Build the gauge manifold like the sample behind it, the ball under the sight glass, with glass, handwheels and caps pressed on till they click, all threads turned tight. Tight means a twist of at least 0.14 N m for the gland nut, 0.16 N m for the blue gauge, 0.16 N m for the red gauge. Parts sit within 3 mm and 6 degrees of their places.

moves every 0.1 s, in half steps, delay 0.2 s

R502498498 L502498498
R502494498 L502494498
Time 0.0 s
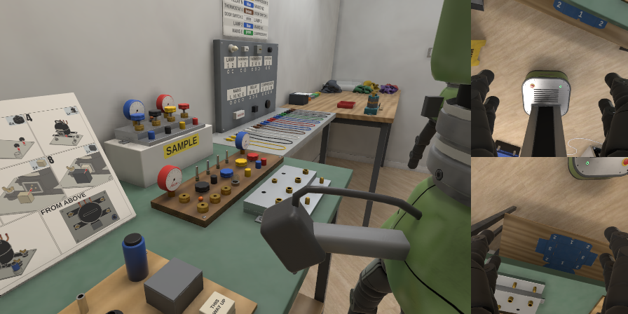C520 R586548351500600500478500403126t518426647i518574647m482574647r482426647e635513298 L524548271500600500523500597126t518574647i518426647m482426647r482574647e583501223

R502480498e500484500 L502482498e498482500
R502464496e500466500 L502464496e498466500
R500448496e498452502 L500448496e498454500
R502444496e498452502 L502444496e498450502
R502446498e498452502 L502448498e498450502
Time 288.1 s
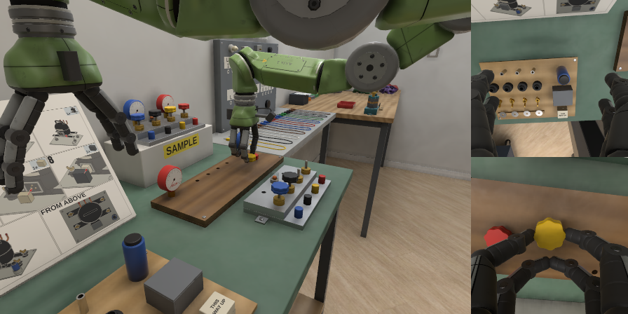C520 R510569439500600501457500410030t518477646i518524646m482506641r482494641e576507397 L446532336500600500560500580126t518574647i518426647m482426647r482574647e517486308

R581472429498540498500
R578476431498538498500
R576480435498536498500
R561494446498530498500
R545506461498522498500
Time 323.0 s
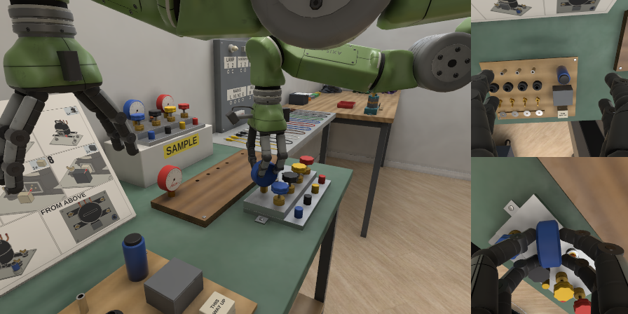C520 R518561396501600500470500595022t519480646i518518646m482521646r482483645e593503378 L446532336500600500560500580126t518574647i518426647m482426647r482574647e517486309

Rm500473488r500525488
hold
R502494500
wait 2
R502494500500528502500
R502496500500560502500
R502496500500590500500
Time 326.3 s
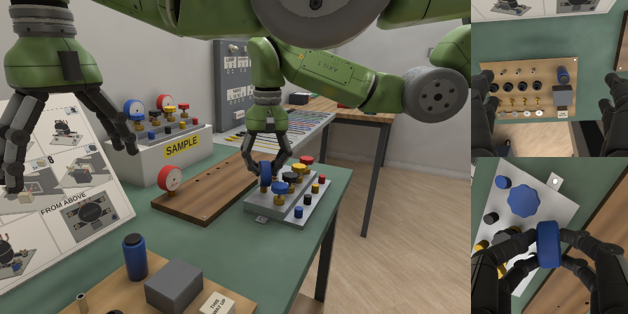C520 R518561396500600501401500512020t519481646i518517645m482519645r482483645e591517378 L447532336500600500560500580126t518574647i518426647m482426647r482574647e517486309

R502496500500602500500
R502496500500578502500
R502496498500546502500
hold
hold
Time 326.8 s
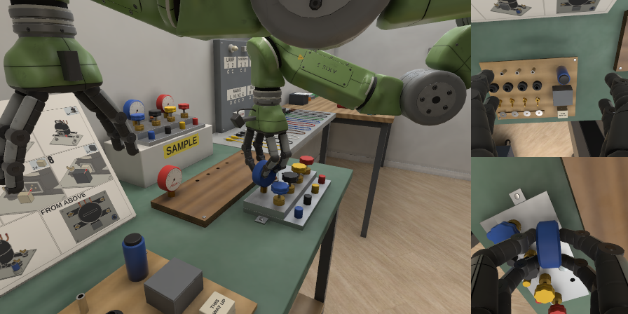C520 R518561396500600500445500583020t519481646i518517645m482519645r482483645e591518378 L446532336500600500560500580126t518574647i518426647m482426647r482574647e517486309

hold
R502496500500500500500t500510496i500487495m500486495r500513495
Rt500499500i500499500m500499500r500501500
Ri500501500m500501500r500499500
Rt500499500i500501500m500501500r500499500
Rt500499500i500502500m500502500r500499500
Rt500498500i500502500m500502500r500498500
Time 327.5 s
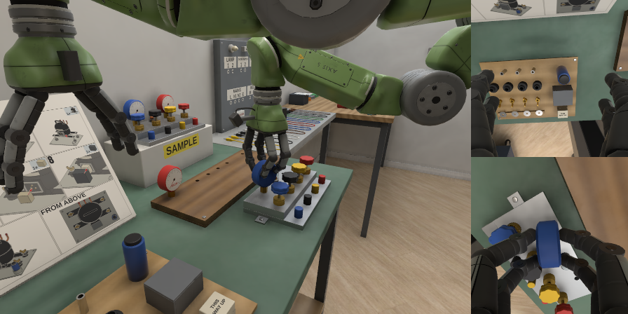C520 R518561396500600500448500585024t519479646i518519646m482521646r482481646e591518378 L447532336500600500560500580126t518574647i518426647m482426647r482574647e517486309

Rt500491500i500510500m500509500r500490500
Rt500486501i500516501m500514501r500484501
Rt500487501i500516501m500514501r500484501
Rt500492500i500511500
Rm500505500
Rr500497500
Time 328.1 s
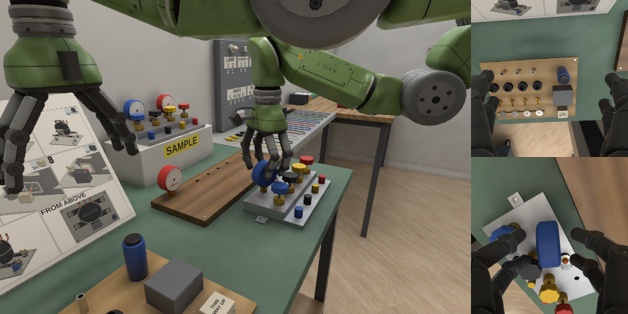C520 R518561396500600500448500585055t519464647i518535647m482536647r482465647e591518378 L446532336500600500560500580126t518574647i518426647m482426647r482574647e517486309

hold
Rt500499500i500501500r500499500
R502498500500484500500
R502498500500458500500
R502496498500428500500
R502496498500404500500
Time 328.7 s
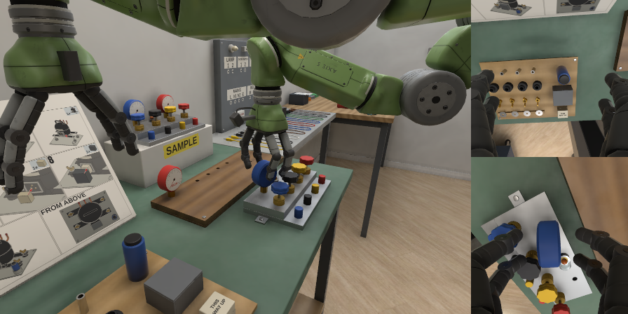C520 R518561396500600500442500581062t519461646i518539646m482539647r482461647e591518378 L447532336500600500560500580126t518574647i518426647m482426647r482574647e517486309

R504498500500388500500
R504500500500382500500
R502498500500382500500
R502498500500382500500
R502498500500382500500
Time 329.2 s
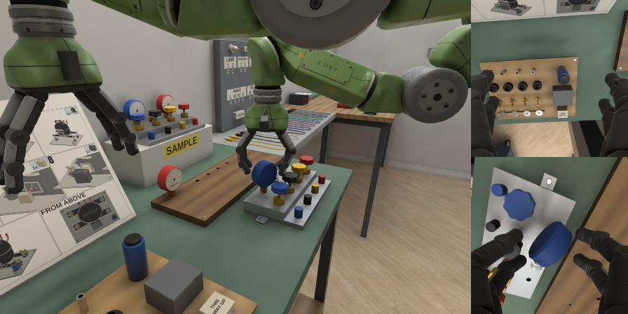C520 R518561396500600500400500505062t519461646i518539646m482539647r482461647e591517378 L447532336500600500560500580126t518574647i518426647m482426647r482574647e517486309

R502500500500382500500
R502498500500384500500
R502498500500382502500
R504498498500382500500
R502498500502382500500
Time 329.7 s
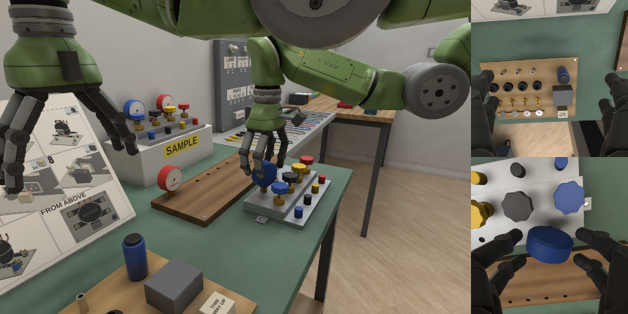C520 R518561396500600500445500417062t519461646i518539646m482539647r482461647e591515378 L446532336500600500560500580126t518574647i518426647m482426647r482574647e517486309

R502498500500382500500
R502498500500382500500
R502498500500392500500
R502498500500410502500
R504500498500440500500t500506500i500494500m500494500r500506500
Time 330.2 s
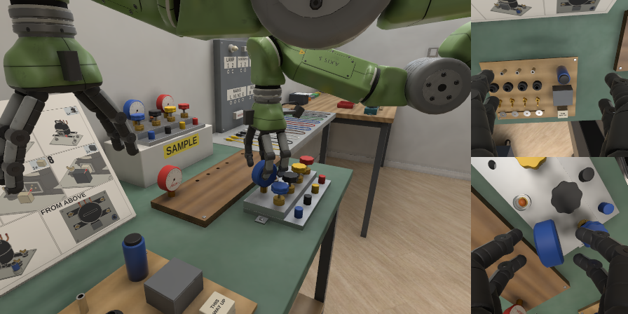C520 R518560396500600500544500410062t519461646i518539646m482539647r482461647e592513378 L447532336500600500560500580126t518574647i518426647m482426647r482574647e517486309

R504500498500470500500t500511500i500489500m500489500r500511500
R502500500t500512500i500488500m500488500r500512500
Rt500512500i500488500m500488500r500512500
R502500500t500512500i500488500m500488500r500512500
Rt500512500i500488500m500488500r500512500
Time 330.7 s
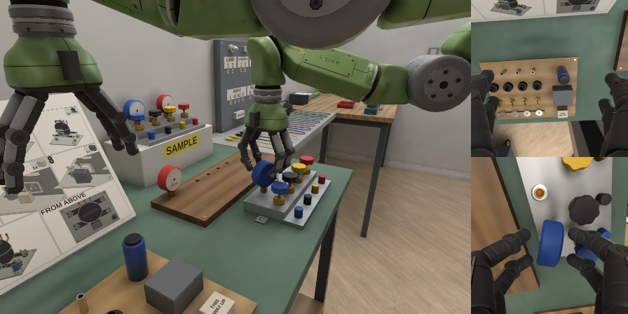C520 R518561396500600500573500432040t519472647i518528646m482528647r482472647e592512378 L447532336500600500560500580126t518574647i518426647m482426647r482574647e517486309

Rt500501499i500497499m500497499r500503499
Rt500504497i500489495m500491495r500512495
Rt500512493i500477489m500480490r500523489
Rt500518492i500470486m500473487r500530485
Ri500472487m500475488
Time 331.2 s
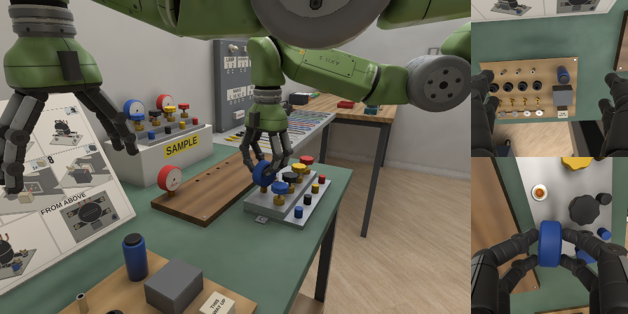C520 R518561396500600500573500432022t519482645i518520646m482517645r482479646e592512378 L446532336500600500560500580126t518574647i518426647m482426647r482574647e517486309

R502496500500516502500
R502498500500542502500
R502498500500572500500r500528487
R502498500500596500500
R502498500500612500500
